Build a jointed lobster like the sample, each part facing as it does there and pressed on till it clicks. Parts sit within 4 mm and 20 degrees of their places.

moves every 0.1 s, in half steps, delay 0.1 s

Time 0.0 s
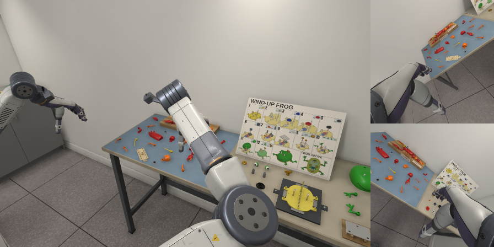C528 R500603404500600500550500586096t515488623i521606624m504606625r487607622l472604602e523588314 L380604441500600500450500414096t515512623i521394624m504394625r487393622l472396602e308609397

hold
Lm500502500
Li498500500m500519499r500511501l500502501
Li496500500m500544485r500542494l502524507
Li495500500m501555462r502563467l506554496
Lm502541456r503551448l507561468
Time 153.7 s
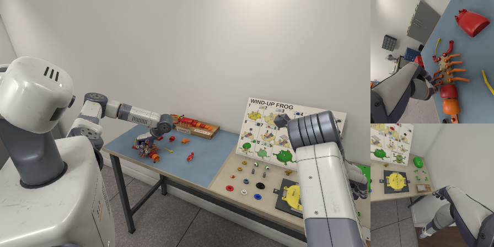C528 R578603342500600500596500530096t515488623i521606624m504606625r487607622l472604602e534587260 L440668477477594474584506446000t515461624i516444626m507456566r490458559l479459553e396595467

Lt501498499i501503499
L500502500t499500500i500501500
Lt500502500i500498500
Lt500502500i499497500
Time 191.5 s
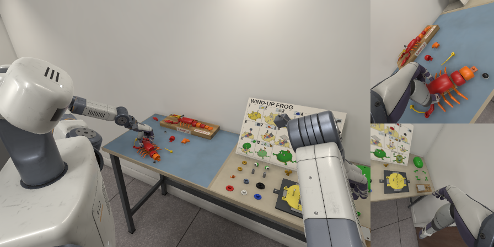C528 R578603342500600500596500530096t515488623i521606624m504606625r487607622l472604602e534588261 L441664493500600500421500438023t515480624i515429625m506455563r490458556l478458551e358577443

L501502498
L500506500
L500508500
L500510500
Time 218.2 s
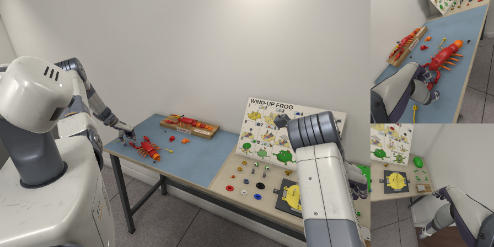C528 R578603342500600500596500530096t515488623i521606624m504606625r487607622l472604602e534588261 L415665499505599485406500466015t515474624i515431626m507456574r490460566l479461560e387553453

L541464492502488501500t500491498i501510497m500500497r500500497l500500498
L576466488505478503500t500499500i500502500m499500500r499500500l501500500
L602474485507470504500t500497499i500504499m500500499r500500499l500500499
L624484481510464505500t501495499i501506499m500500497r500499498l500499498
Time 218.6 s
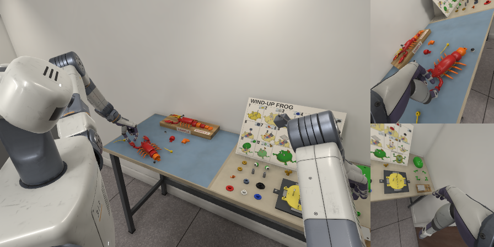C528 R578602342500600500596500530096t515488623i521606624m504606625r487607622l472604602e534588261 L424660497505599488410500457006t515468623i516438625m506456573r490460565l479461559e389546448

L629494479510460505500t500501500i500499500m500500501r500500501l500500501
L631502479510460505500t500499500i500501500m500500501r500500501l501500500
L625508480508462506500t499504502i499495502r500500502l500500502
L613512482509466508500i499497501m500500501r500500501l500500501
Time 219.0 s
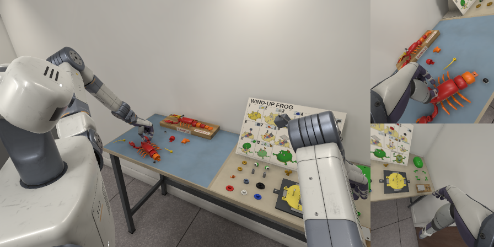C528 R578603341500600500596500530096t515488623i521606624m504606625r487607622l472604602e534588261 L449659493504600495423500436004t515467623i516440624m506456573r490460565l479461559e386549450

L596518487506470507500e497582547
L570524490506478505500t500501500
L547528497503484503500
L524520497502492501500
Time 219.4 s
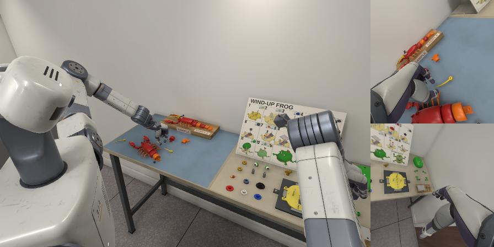C528 R578603342500600500596500530096t515488623i521606624m504606625r487607622l472604602e534588261 L466663490500600499436499423008t515469624i515437625m506456574r490460566l478461560e386563457

hold
hold
hold
hold
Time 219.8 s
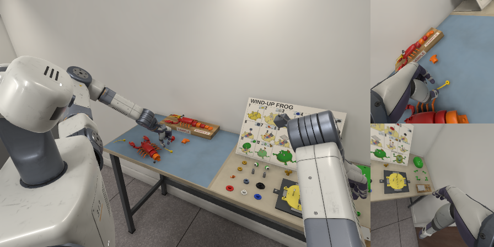C528 R578603342500600500596500530096t515488623i521606624m504606625r487607622l472604602e534588261 L467664490500600500438500422008t515470624i515437625m506456574r490460566l478461560e387565459

L505512496
L512524490
L513532488
L510530493
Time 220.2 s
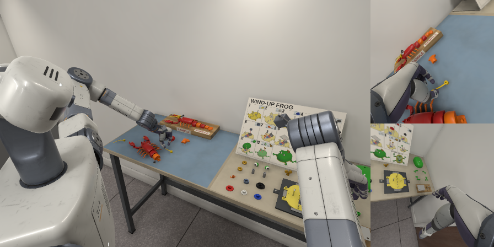C528 R578603342500600500596500530096t515488623i521606624m504606625r487607622l472604602e534588261 L469667489500600500438500422008t515470624i515437625m506456574r490460566l478461560e388569460

L503524497
L499518498
L500510500
hold
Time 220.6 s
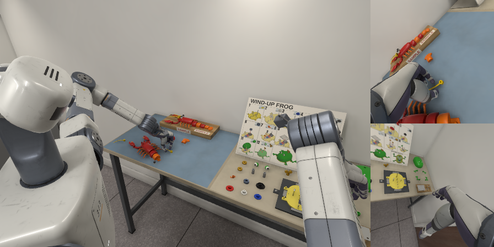C528 R578603342500600500596500530096t515488623i521606624m504606625r487607622l472604602e534588261 L469671488500600500438500422008t515470624i515437625m506456574r490460566l478461560e388572461

hold
Lt500495500i500504500
hold
Lt500495500i501505500
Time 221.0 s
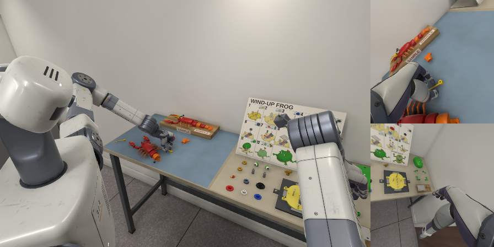C528 R578603342500600500596500530096t515488623i521606624m504606625r487607622l472604602e534588261 L470671489500600500438500422003t515466624i515440626m506456574r490460566l478461560e388572461

Lt500496500i501505500
Lt500496500i501505500
Lt500496500i501506500
Lt500496500i501506500
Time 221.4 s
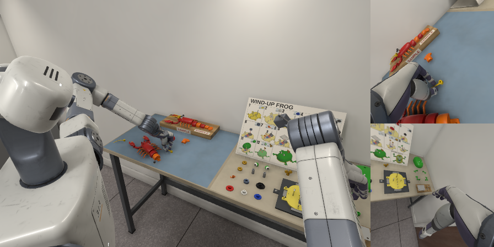C528 R578603342500600500596500530096t515488623i521606624m504606625r487607622l472604602e534588261 L470671489500600500438500422000t515462624i516443626m506456574r490460566l478461560e388572461

Lt500496500i501506499
Lt500498499
Lt500497498m500500499r500500498l501500498
Lm500500498
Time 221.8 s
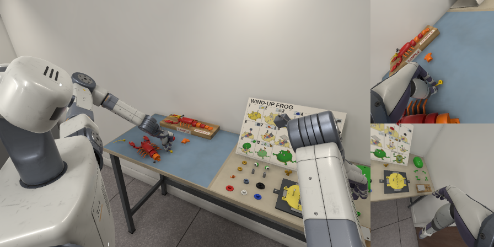C528 R578603342500600500596500530096t515488623i521606624m504606625r487607622l472604602e534588261 L470671489500600500438500422000t515461624i517446626m506456574r490460566l479461560e388572461

L499496498m500500497r500500497l500500498
L499490498l500499498
L500480500
L501476502
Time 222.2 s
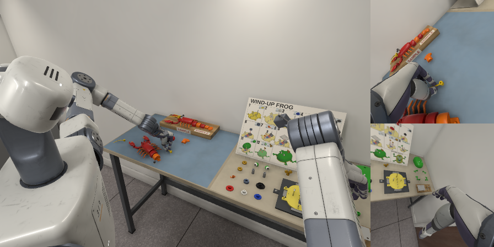C528 R578603342500600500596500530096t515488623i521606624m504606625r487607622l472604602e534588261 L470669488500600500438500422000t515461624i517446626m506456571r490460563l479460557e388571461

L501482502
hold
Lt501497500m500500499
hold
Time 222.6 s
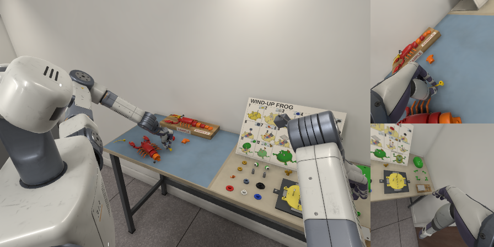C528 R578603342500600500596500530096t515488623i521606624m504606625r487607622l472604602e534588261 L470667488500600500438500422000t515461624i517446626m506456570r490460563l479460557e388570460

hold
L496476501
L489454505500502500500
L465440516502506499500
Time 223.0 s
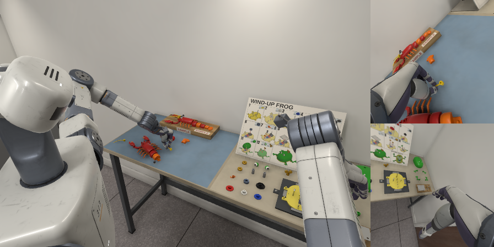C528 R578603342500600500596500530096t515488623i521606624m504606625r487607622l472604602e534588261 L468662489500600500437500422000t515461625i517446626m506456570r490460563l479460557e387566459

L439448528502512499500
L412468542504518499500
L396486551503520497500
L391498555503520497500
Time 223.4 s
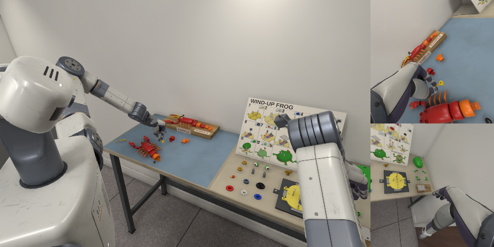C528 R578603341500600500596500530096t515488623i521606624m504606625r487607622l472604602e534588261 L455656496501600502430502429000t515461625i517446626m506456570r490460563l479460557e383553450

L393500554501520498500
L403502547501520498500
L418504540501516498500
L443518527501512498500
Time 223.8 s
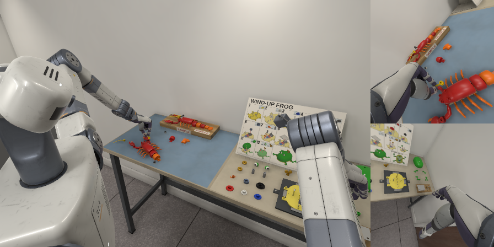C528 R578603342500600500596500530096t515488623i521606624m504606625r487607622l472604602e534588261 L436657506503600503422504438000t515461625i517446626m506456570r490460563l479460557e385547448

L466528518
L485524506
L495510504
hold
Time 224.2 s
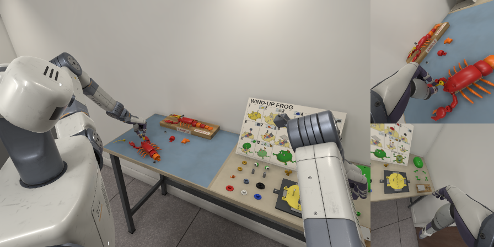C528 R578603342500600500596500530096t515488623i521606624m504606625r487607622l472604602e534588261 L432660508504600503420505440000t515461625i517446626m506456570r490460563l479460557e384550449

hold
hold
L501504502501502502500
L501506502501504502500
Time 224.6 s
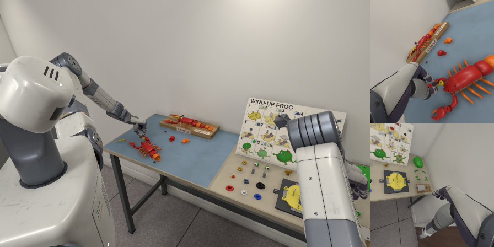C528 R578603342500600500596500530096t515488623i521606624m504606625r487607622l472604602e534588261 L432661508503600503420505441000t515461625i517446626m506456570r490460563l479460557e384550449

L501508502501504502500
hold
L500506500
L499506498
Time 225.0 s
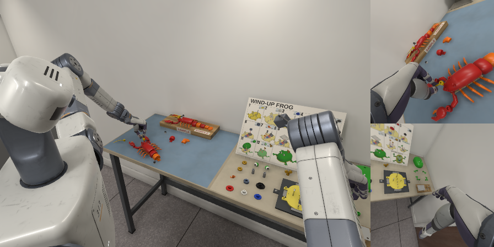C528 R578603342500600500596500530096t515488623i521606624m504606625r487607622l472604602e534588261 L432662508503600504419504442000t515461625i517446626m506456570r490460563l479460557e384551450

L501506498
L502504499
L502504499
hold
